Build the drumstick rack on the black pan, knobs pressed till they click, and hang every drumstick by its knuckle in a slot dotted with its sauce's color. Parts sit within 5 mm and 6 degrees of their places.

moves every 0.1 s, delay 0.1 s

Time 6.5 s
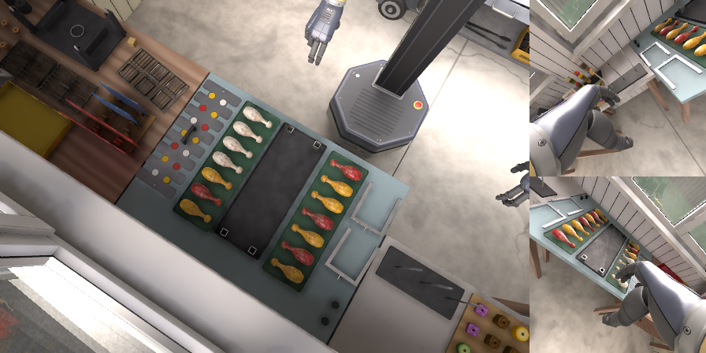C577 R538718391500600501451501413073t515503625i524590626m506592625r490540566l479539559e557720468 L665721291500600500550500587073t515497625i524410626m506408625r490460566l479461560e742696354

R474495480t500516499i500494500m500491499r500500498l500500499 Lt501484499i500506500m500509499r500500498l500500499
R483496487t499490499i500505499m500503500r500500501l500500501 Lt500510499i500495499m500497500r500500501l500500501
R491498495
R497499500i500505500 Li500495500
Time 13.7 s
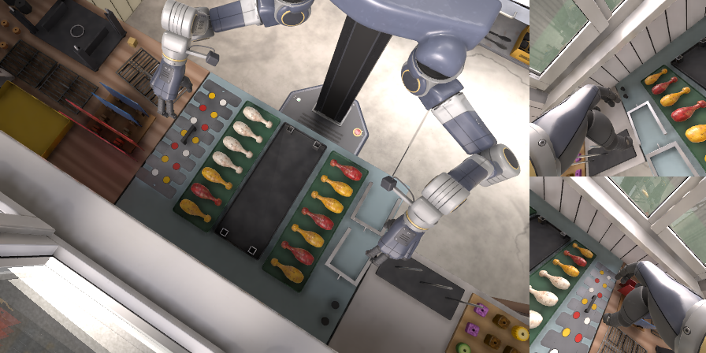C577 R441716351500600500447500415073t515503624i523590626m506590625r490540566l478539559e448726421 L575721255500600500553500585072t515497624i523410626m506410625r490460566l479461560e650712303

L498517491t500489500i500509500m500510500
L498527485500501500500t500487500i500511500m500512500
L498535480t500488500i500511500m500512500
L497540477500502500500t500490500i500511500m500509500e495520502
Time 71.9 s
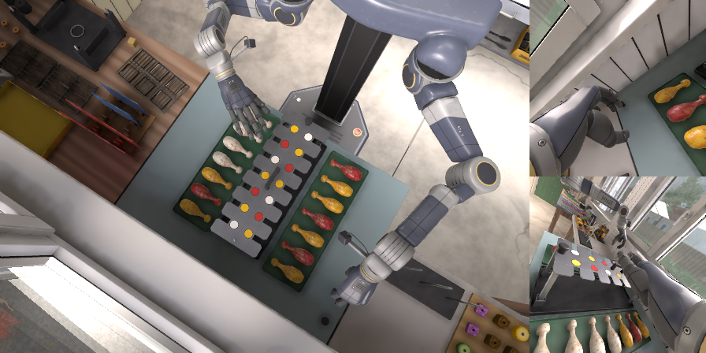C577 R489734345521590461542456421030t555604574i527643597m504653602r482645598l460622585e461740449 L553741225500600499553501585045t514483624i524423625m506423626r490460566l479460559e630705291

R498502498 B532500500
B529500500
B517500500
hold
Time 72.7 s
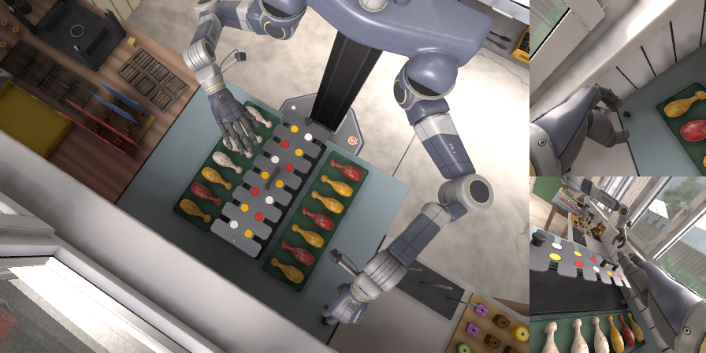C577 R482734336521590461542456421030t555604574i527643597m504653602r482645598l460622585e455740440 L547741215500600499553500585045t514483624i524423625m506423626r490460566l479460559e624705282

hold
R501499501
hold
hold
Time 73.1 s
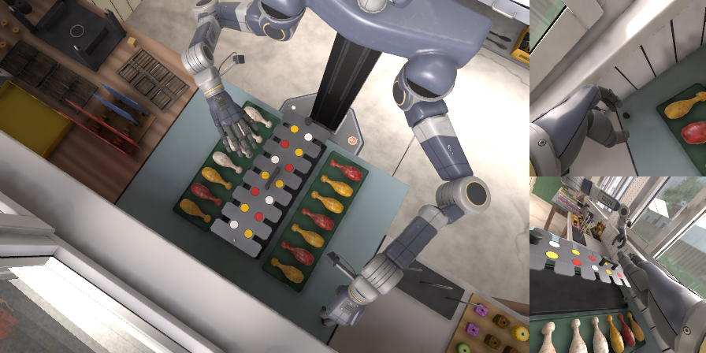C577 R482734334521590462542456421030t555604574i527643597m504653602r482645598l460622585e455740440 L546742214500600500553500585045t514483624i524423625m506423626r490460566l479460559e624705282

hold
L505502493t501499500i500501500
L510505486
L514512479
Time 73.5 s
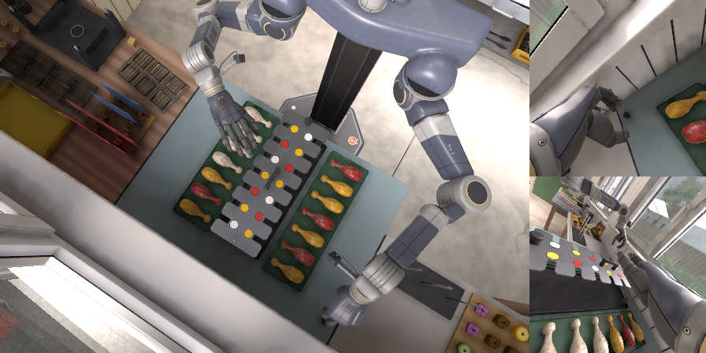C577 R482734334521590462542456421030t555604574i527643597m504653602r482645598l460622585e455740440 L549743211501600500553500585044t515483624i524424625m506423626r490460566l479460559e623706282

L515519474
L508529477
L499537483
L494535487e483513498
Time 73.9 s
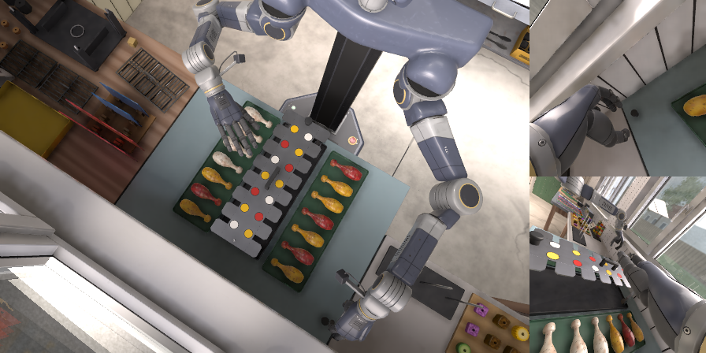C577 R482734334521590462542456421030t555604574i527643597m504653602r482645598l460622585e455740440 L552756201500600500553500585044t515483624i524424625m506423626r490460566l479460559e618713281

L493529488e481509498
L493526489e479509498
L493524490
L493520491
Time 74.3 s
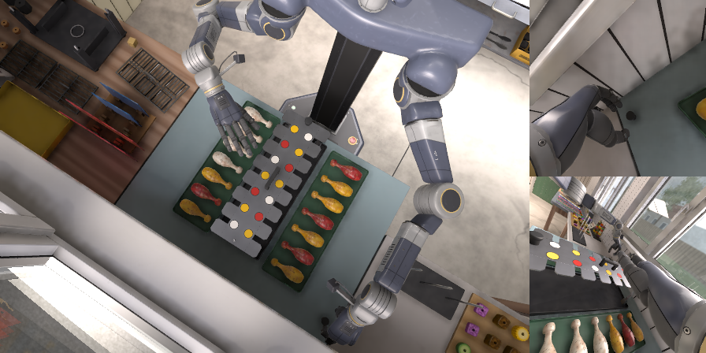C577 R482734334521590461542456421030t555604574i527643597m504653602r482645598l460622585e455740440 L549768196500600500553500585044t515483624i524424625m506423626r490460566l479460559e610717280

L495515493
L498508497
hold
hold
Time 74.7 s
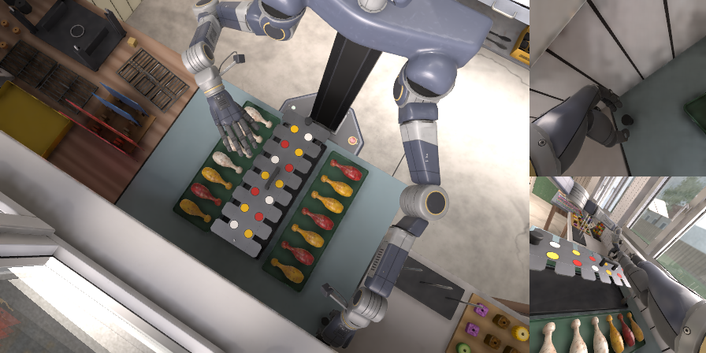C577 R482734334521590462542456421030t555604574i527643597m504653602r482645598l460622585e455740440 L547773193500600500553500585044t515483624i524424625m506423626r490460566l479460559e605718280

hold
hold
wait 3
L500499502
hold
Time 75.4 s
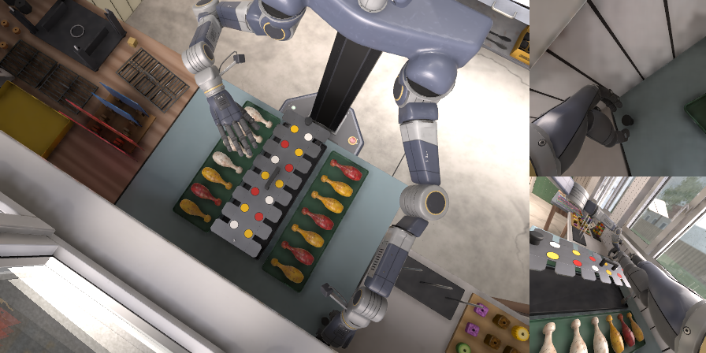C577 R482734334521590462542456421030t555604574i527643597m504653602r482645598l460622585e455740440 L547773194500600500553500585044t515483624i524424625m506423626r490460566l479460559e605718280

L500499501
hold
hold
L500505502t500492500i500508500m500509500
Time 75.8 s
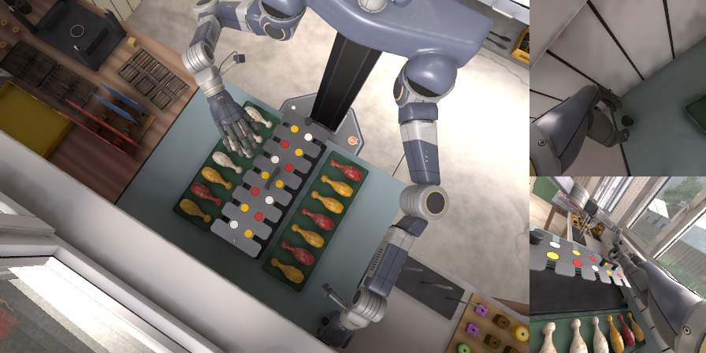C577 R482734334521590462542456421030t555604574i527643597m504653602r482645598l460622585e455740440 L547773193500600500553500585043t515482624i524424625m506424626r490460566l479460559e605718280

L500512502500500501500t500488500i500511500m500513500
L500514502t500489500i500511500m500513499
L500512501t500490500i500511500m500508499
L501507502t500495500i500504500m500505500
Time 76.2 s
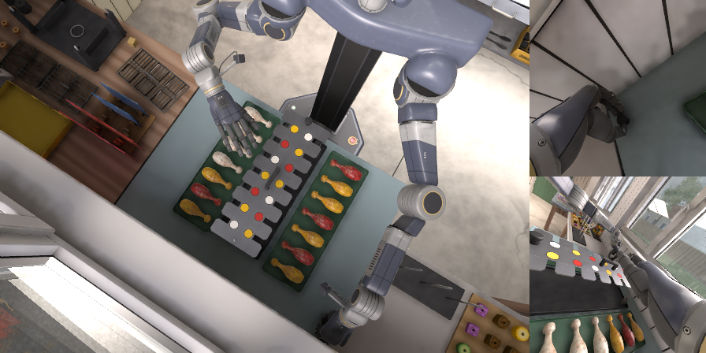C577 R482734334521590462542456421030t555604574i527643597m504653602r482645598l460622585e455740440 L547778194500600500553500585019t515471624i524437625m506437625r490460566l479460559e604721281

L501502502t500502500i499505500m500499500
Lt500496498i499501499m500502499
Lt501490497i499504499m500504498r500500497l500500498
Lt501484495i499505498m500507497
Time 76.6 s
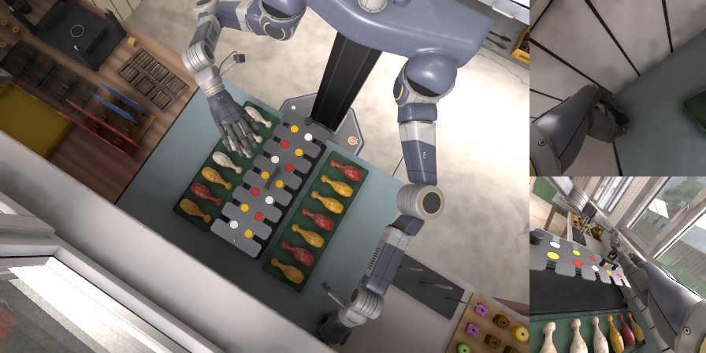C577 R482734335521590461542456421030t555604574i527643597m504653602r482645598l460622585e455740440 L547779194500600500553500585018t515471624i524438625m506437625r490460565l479460559e604721281

Lt501486496r500500497l501500497
L500498501i499506498r500500497
L500490501r500500497l501500498
L501480502r500500497l500500498
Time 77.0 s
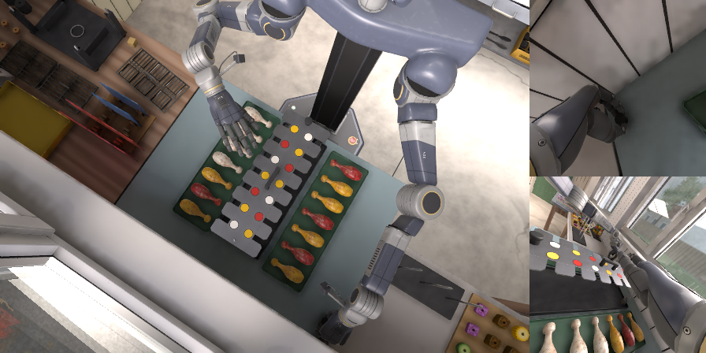C577 R482734334521590462542456421030t555604574i527643597m504653602r482645598l460622585e455740440 L546777194500600500553500585017t515470624i524439625m506437625r490460561l479460555e604721281

L505469508
L508462515r500500497l500500498e526484499
L506457521
L500457526501501500500r500499498l500499498
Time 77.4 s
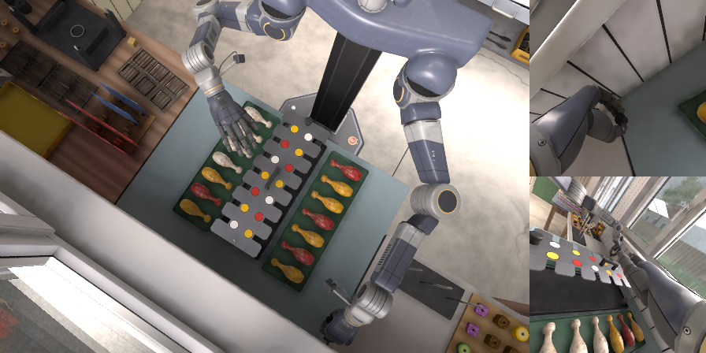C577 R482734334521590462542456421030t555604574i527643597m504653602r482645598l460622585e455740440 L549762199500600499553501585017t515470624i524439625m506437625r491460558l479460553e615714281

L486463529501502500500
L473469530501502500500
L466473529500503500500r499499499l500499499e490483496
L463476528500503500500
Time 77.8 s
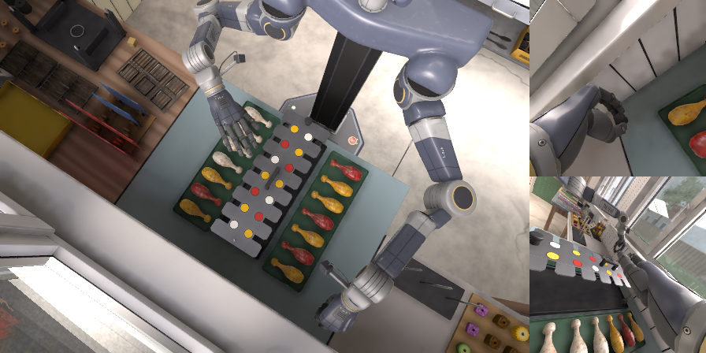C577 R482734334521590462542456421030t555604574i527643597m504653602r482645598l460622585e455740440 L537746213500600500556500583017t515470624i524439625m506437625r490459557l478459551e616708280

L462478528500503500500
L462478529501503500500r500498499
L463478529501503500500e477485498
L463477528500503500500e476484499
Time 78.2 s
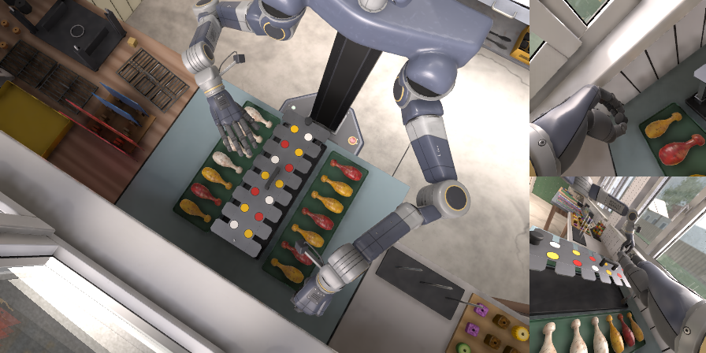C577 R482734334521590462542456421030t555604574i527643597m504653602r482645598l460622585e455740440 L522738224500600500559500580017t515470624i524439625m506437625r490457556l478458551e608702279

L462478528500503500500e473485500
L461480528500503500500
L461485529500502500500
L461491530500502500500
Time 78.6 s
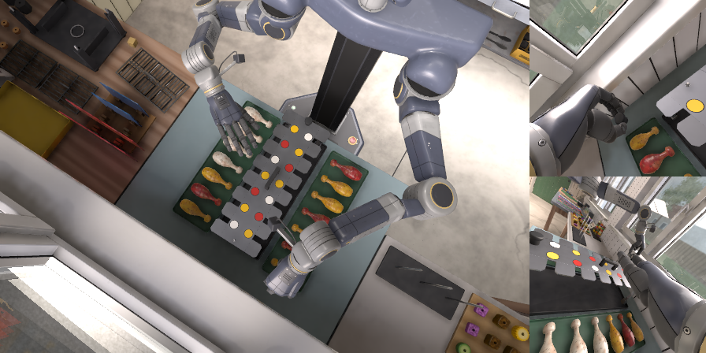C577 R482734335521590462542456421030t555604574i527643597m504653602r482645598l460622585e455740440 L504730237500600500563500578017t515470624i524439625m506437625r490457556l478458551e595696279

L460496530500503500500e467495506
L460501530500503501500e467496507
L462504529499503501500e468498508
L465507527499503500500
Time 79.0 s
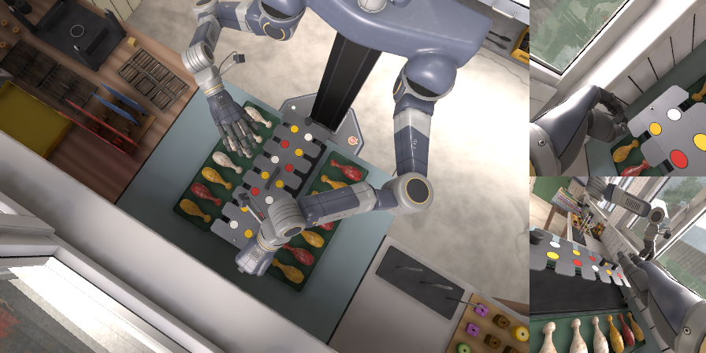C577 R482734335521590461542456421030t555604574i527643597m504653602r482645598l460622585e455740440 L484730251500600500566500575017t515470624i524439625m506437625r490457556l478458551e580694282

L474508520
L483507512
L493504505
L500501502
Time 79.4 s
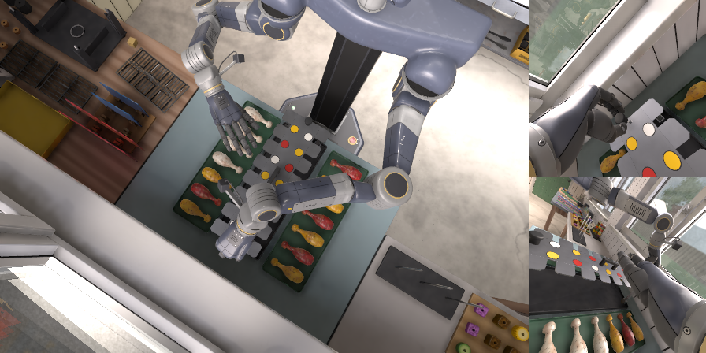C577 R482734335521590461542456421030t555604574i527643597m504653602r482645598l460622585e455740440 L477733256500600500567500574017t515470624i524439625m506437625r490457556l478458551e572695285

hold
hold
hold
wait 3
L503499500
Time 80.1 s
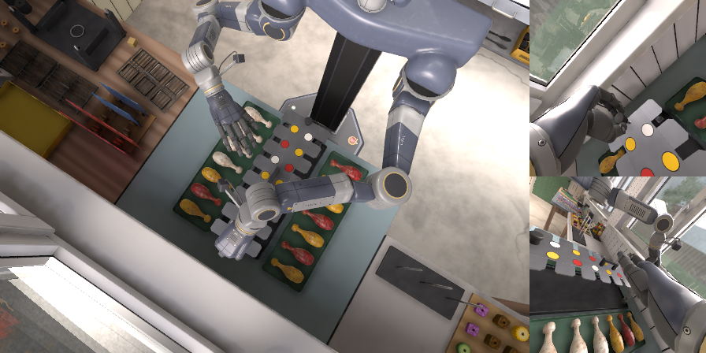C577 R482734335521590461542456421030t555604574i527643597m504653602r482645598l460622585e455740440 L477733256500600500567500574017t515470624i524439625m506437625r490457556l478458551e573696285

hold
hold
hold
L501505500
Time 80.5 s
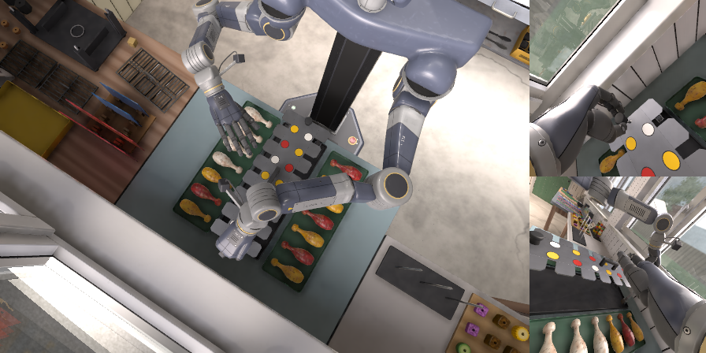C577 R482734335521590461542456421030t555604574i527643597m504653602r482645598l460622585e455740440 L478733256500600500567500574017t515470624i524439625m506437625r490457556l478458551e573696285

L501510500
L502510501
L502507500
L501503500
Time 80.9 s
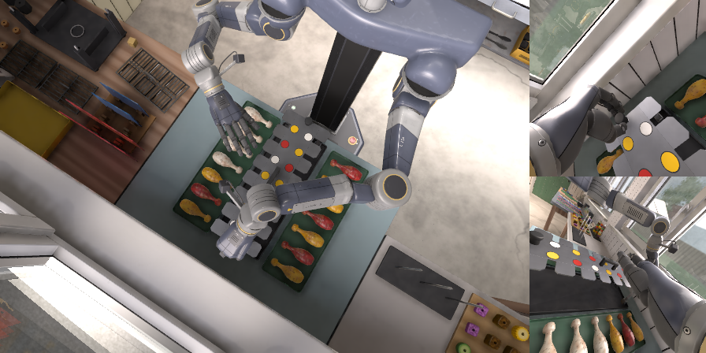C577 R482734335521590461542456421030t555604574i527643597m504653602r482645598l460622585e455740440 L478737256500600500567500574017t515470624i524439625m506437625r490457556l478458551e573698284

L501501501
hold
hold
L502501500t501490498i499505499m500505498
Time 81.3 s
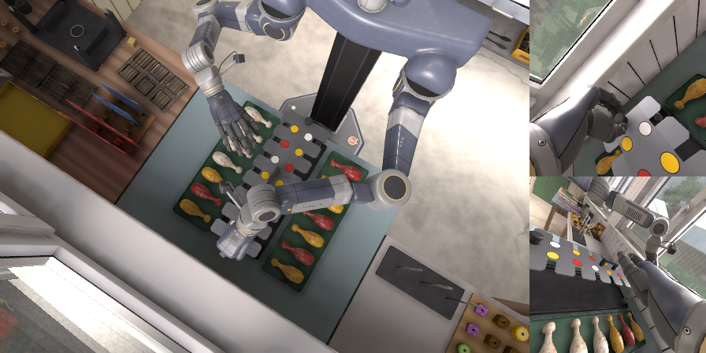C577 R482734335521590461542456421030t555604574i527643597m504653602r482645598l460622585e455740440 L477738256500600500567500574017t515470624i524439625m506437625r490457556l478458551e573698284

R501500499 L502503501t500497499i500502499m500502499
R500501490 L501503501t500501500i500499500m500499500
R499504479 L501499500t500502500i500498500m500498500
R497507466 L501491500t500503500i500496500m500496500
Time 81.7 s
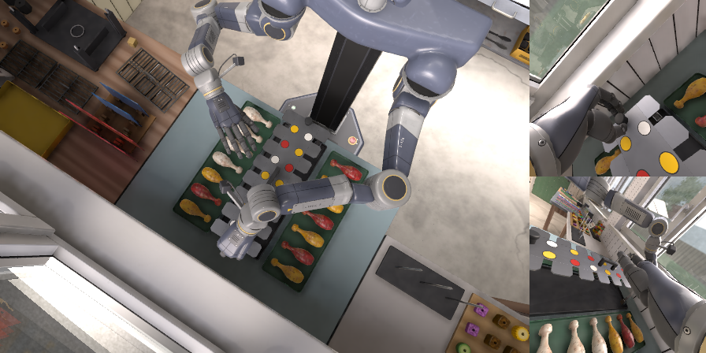C577 R481736328521590462542456421030t555604574i527643597m504653602r482645598l460622585e453739436 L477738256500600500567500574021t515472624i524437625m506436625r490457556l478458551e573699284

R495508455499500500500e484495463 L503482500t500504500i500495500m500496500
R495509450e486494459 L512475499501499502500t500511500i500487500m500489500r500502504l500500503e509487497
R495510448498500500500e489495457 L523473498503498504500t500509500m500490500r500501503l500501503e522488493
R495510448 L537483497504497505500r500502507l501502506
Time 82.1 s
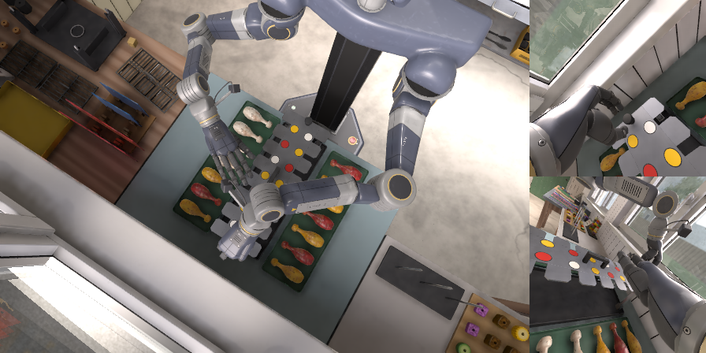C577 R478740305522589461542455421030t555604574i527643597m504653602r482645598l460622585e446737418 L484728255496600502565501576042t515482624i524425625m506425625r490458559l478459554e578694283

R495509448 L548495495505497507500
R495509447498501500500 L552501494506497508500r500500504l500500503
R495510447e503496455 L552502495507496508500r500500502l500500502e555515495
R498511448e505493455 L552501496507496507500r500500502e554514500
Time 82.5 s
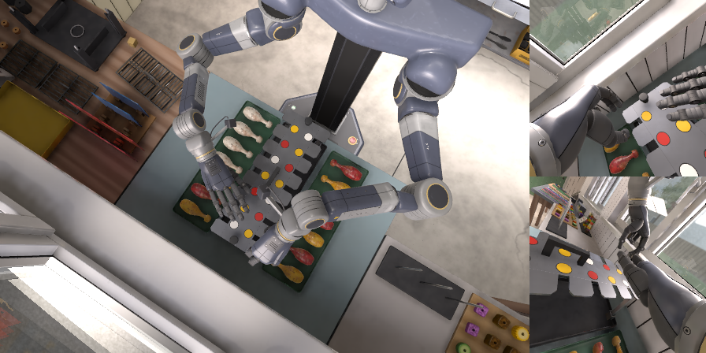C577 R475745282522589460542454422030t555604574i527643597m504653602r482645598l460622585e446735398 L506728253484598510561501579045t515483624i524423625m506424625r490459564l478460558e603699278

R502512449e509494454 L551501496506496507500e552517505
R511514451e514497455 L551501495506496507500l500500501e550520509
R518515453e518498457 L551502495506497507500r500500501e547521513
R521515456e520498459 L548502496506497507500e542520517
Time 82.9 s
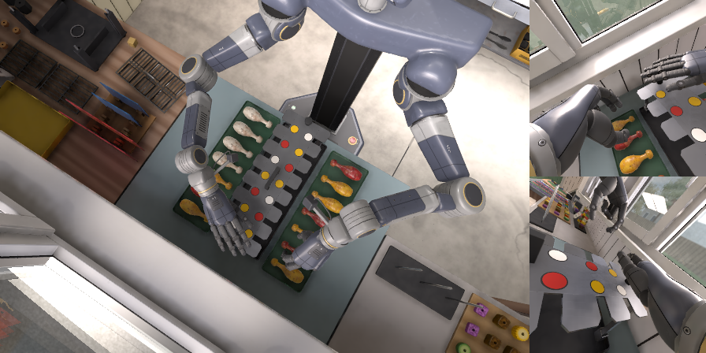C577 R480751262522589460542454422030t555604574i527643597m504653602r482645598l460622585e451733378 L525729251474595517557501582045t515483624i524423625m506424625r490459566l478460559e626708283

R521514461e522498463 L543501497505497506500
R517511470e520499471 L532501498504498504500
R511510480e515499480 L521500499503498503500
R505512491 L510500500
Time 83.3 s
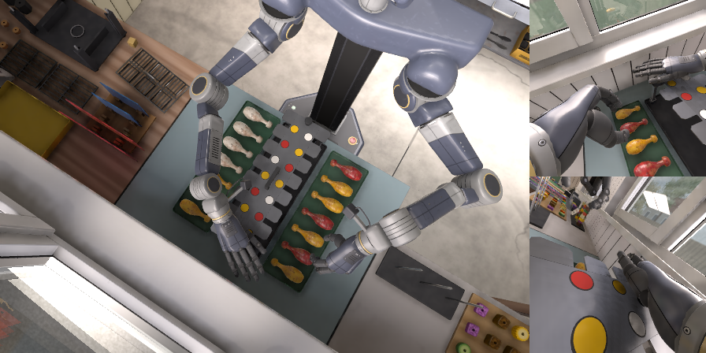C577 R487757247522589459542454422030t555604574i527643597m504653602r482645598l460622585e459732365 L541729249465591521553500585045t515483624i524423625m506424625r490459566l478460559e639714289

R500513499 L503499501500500500500
R500517503
R500524503
R499530502
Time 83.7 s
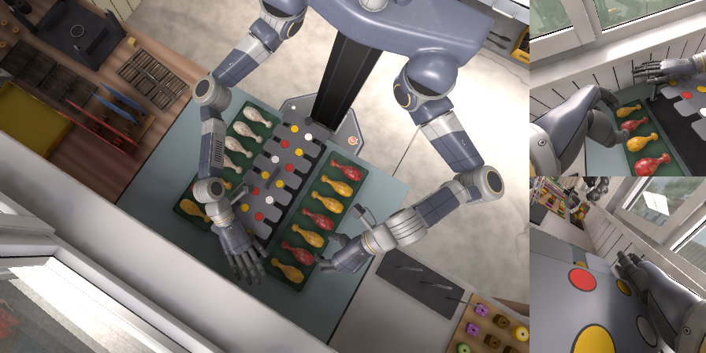C577 R487758247520589458542454422030t555604574i527643597m504653602r482645598l460622585e460733364 L541729250465591521553500585045t515483624i524423625m506424625r490459566l478460559e639714289

R500535502
R501535503
R501535503
hold
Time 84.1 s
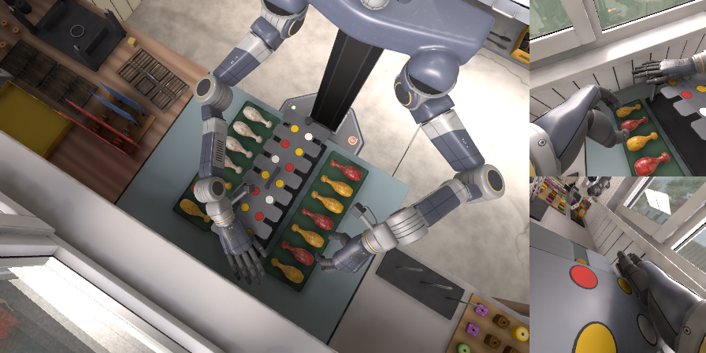C577 R487759248518590459543456421030t555604574i527643597m504653602r482645598l460622585e461732363 L541729250465591521553501585045t515483624i524423625m506424625r490459566l478460559e639714289

R502534502499499495500
hold
hold
hold
L497502497
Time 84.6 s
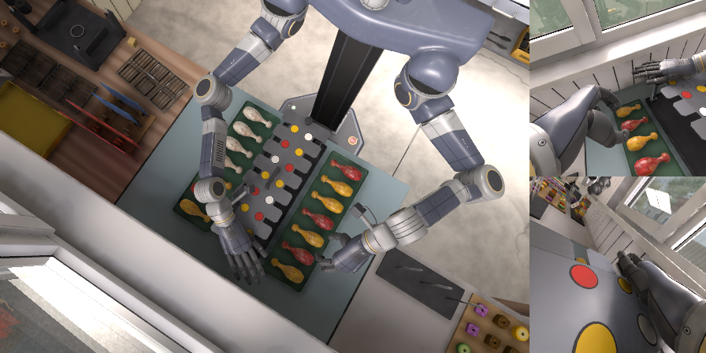C577 R486759247517590459543456421030t555604574i527643597m504653602r482645598l460622585e461732363 L541729250465591521553500585045t515483624i524423625m506424625r490459566l478460559e639714289

L495502496
L494503495
hold
hold
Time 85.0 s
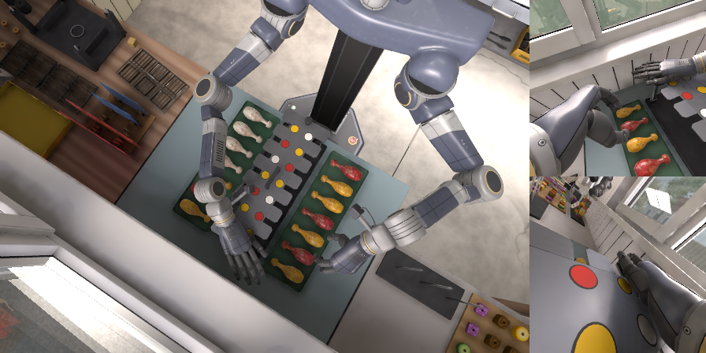C577 R486759247517590459543456421030t555604574i527643597m504653602r482645598l460622585e461732363 L540729250465591521553500585045t515483624i524423625m506424625r490459566l478460559e638715289

hold
hold
hold
hold
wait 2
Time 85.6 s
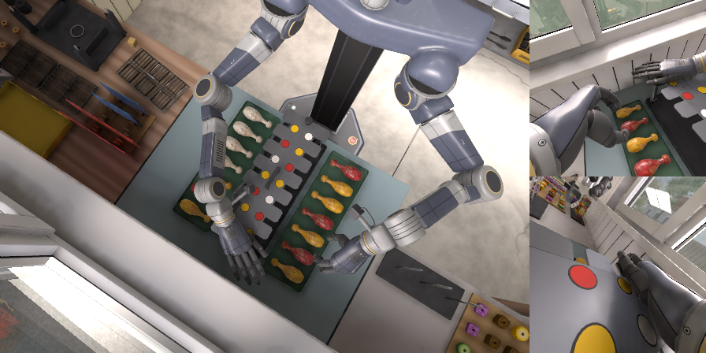C577 R486759247517590459542456421030t555604574i527643597m504653602r482645598l460622585e461732363 L540729250465591521553500585045t515483624i524423625m506424625r490459566l478460559e638715289

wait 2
R502525502
R502516502
R502504501
R502494503e498503505
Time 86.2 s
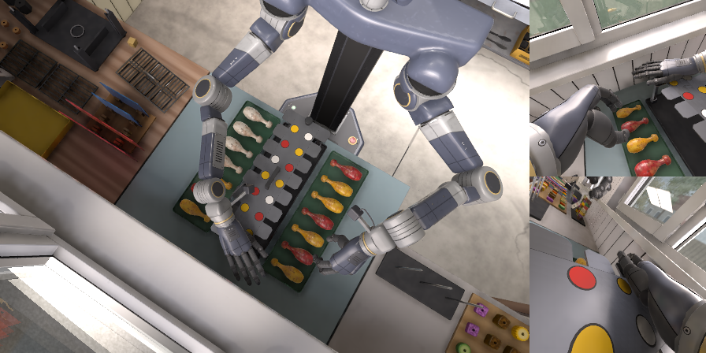C577 R487758247519590461543457421030t555604574i527643597m504653602r482645598l460622585e460732363 L540730249466591521553500585045t515483624i524423625m506424625r490459566l478460559e638715289

R497488512
R491484523
R484483534
R480483541
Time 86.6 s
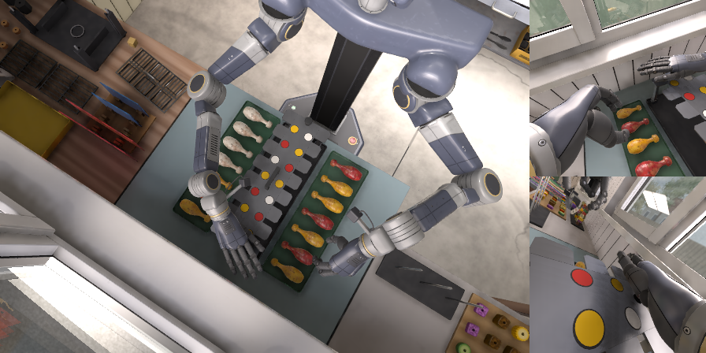C577 R483752256521589459541453422030t555604574i527643597m504653602r482645598l460622585e454732372 L540730249466591521553500585045t515483624i524423625m506424625r490459566l478460559e638714289

R479484543500501499500e480501537
R480484543502503500500
R483484545504507501500
R488484546505510501500
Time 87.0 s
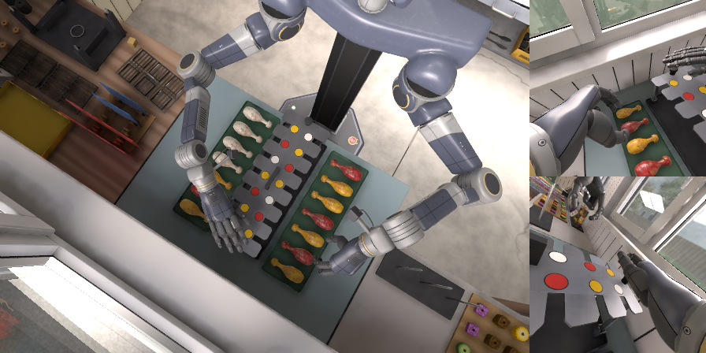C577 R474745275518589459537455419030t555604574i527643597m504653602r482645598l460622585e446732390 L540730249466591522553500585045t515483624i524423625m506424625r490459566l478460559e638714289

R492486544506513501500
R493487541507515501500e488479535
R494488539508516501500
R495488539508516501500
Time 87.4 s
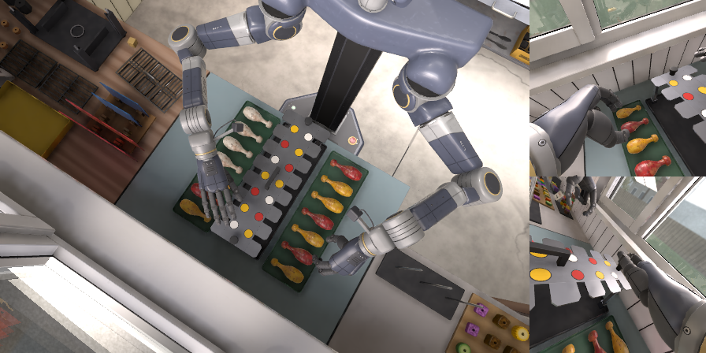C577 R470739296507594466515466407030t555604574i527643597m504653602r482645598l460622585e441724407 L540730249466591522553500585045t515483624i524423625m506424625r490459566l478460559e638714289

R495489537507515501500
R495489533506513501500
R496491526505510501500
R498494518504507501500e498488509
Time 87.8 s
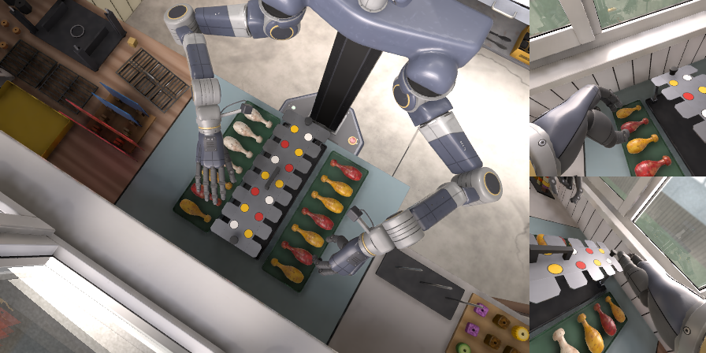C577 R468735308500596472499472404030t555604574i527643597m504653602r482645598l460622585e440718417 L540730249466591522553500585045t515483624i524423625m506424625r490459566l478460559e638714289

R500497509e499493503
Re499497501
R501500501500500500500
hold
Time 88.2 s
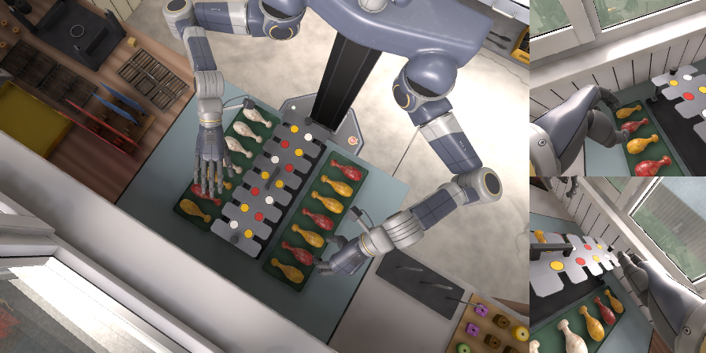C577 R467734310499597474497474403030t555604574i527643597m504653602r482645598l460622585e439715418 L540730249466591521553500585045t515483624i524423625m506424625r490459566l478460559e638715289

hold
B499500500
B490500500
B476500500
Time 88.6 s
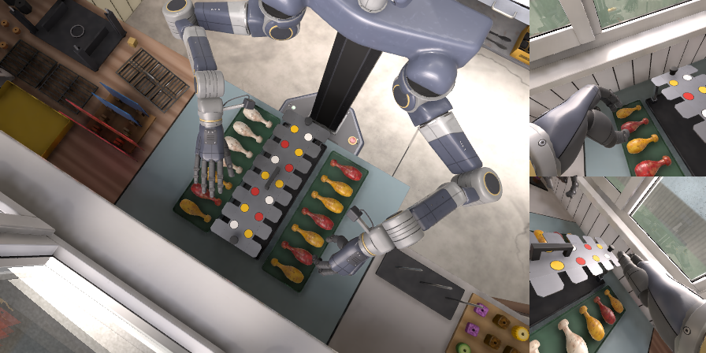C577 R468735311499597475497475403030t555604574i527643597m504653602r482645598l460622585e440715419 L540730249466591522553500585045t515483624i524423625m506424625r490459566l478460559e639714290

R502498504 B466500500
B466500500
B477500500
hold
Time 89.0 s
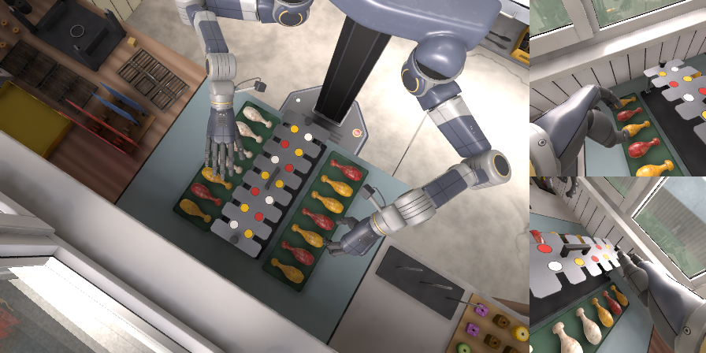C577 R476733325498596473497473404030t555604574i527643597m504653602r482645598l460622585e447715431 L549728264465591521553501585045t515483624i524423625m506424625r490459566l478460559e646714302

hold
hold
hold
hold
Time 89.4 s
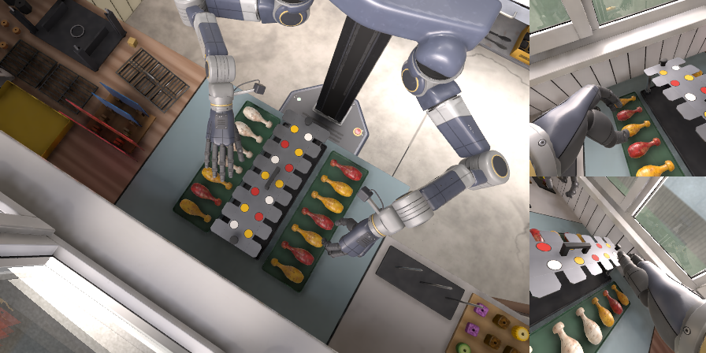C577 R475735322499597475497475403030t555604574i527643597m504653602r482645598l460622585e447716430 L547730260466591522553500585045t515483624i524423625m506424625r490459566l478460559e645715301

hold
hold
hold
hold
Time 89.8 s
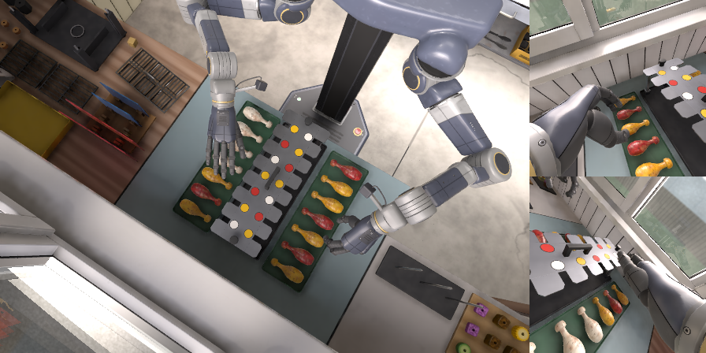C577 R475734323499597474497474403030t555604574i527643597m504653602r482645598l460622585e447715430 L547730261466591521553500585045t515483624i524423625m506424625r490459566l478460559e646714301

hold
Lt500501500i499499500
Lt500506501i498492501m499509496
Lt500516501i495482501m498522482
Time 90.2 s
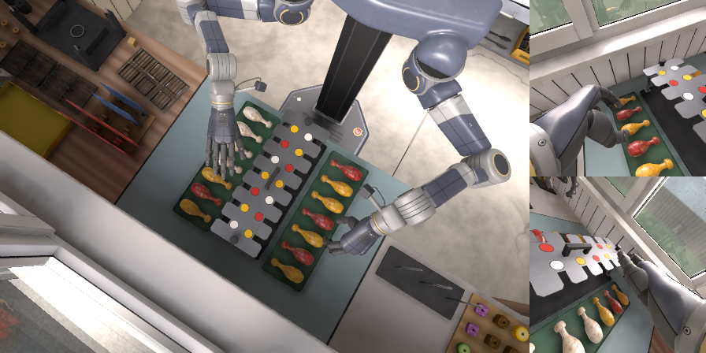C577 R475734323499597474497474403030t555604574i527643597m504653602r482645598l460622585e447715430 L547730261466591521553500585046t515485624i523421626m506426624r490459566l478460559e646715301

Lt500524500i494476499m499530464
Lt500522498i493480497m501523460
Lm501510470
hold
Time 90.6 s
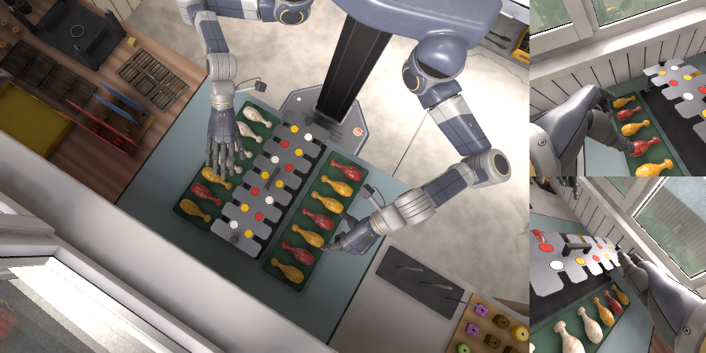C577 R475734323499597474497474403030t555604574i527643597m504653602r482645598l460622585e447715430 L547730261466591521553500585069t515510624i516396624m506457580r490459566l478460559e646715301

Lm500500494
Lt500501500
hold
hold
hold
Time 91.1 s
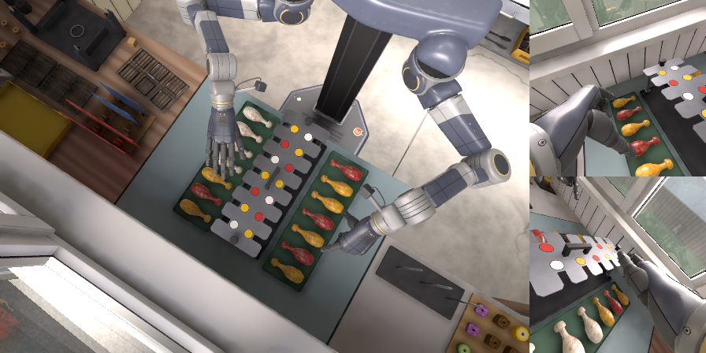C577 R475734323499597474497474403030t555604574i527643597m504653602r482645598l460622585e447715430 L547730261466591521553500585071t515512623i515395624m506457575r490459566l478460559e646715301

hold
Rt507495503i498497504m500496504
Rt522473517i495487514m499470520r501483514l500496505
Rt518444535i491474522m500418516r503439522l504467519
Rt488418545i491468521m502400477r506405494l514429507
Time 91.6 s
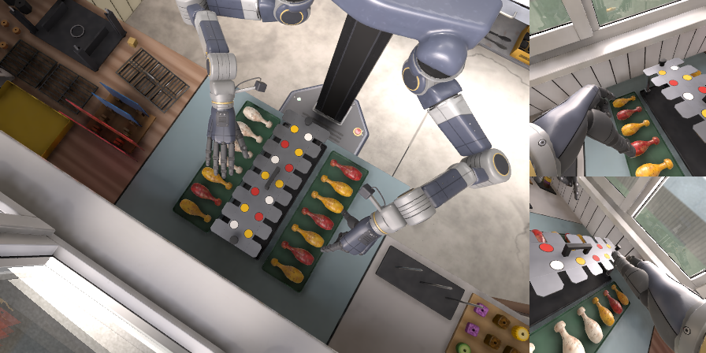C577 R475734323499597474497474403027t577567599i519625614m504593625r484603620l464602600e447715430 L547730261466591521553500585071t515512623i515395624m506457575r490459566l478460559e646715301

Rt443410533i494475514m502427454r506419457l517425475
Rt443437515r505458448l509452459
Rt462466500l507486470
Rt486488497m500499494l504499490
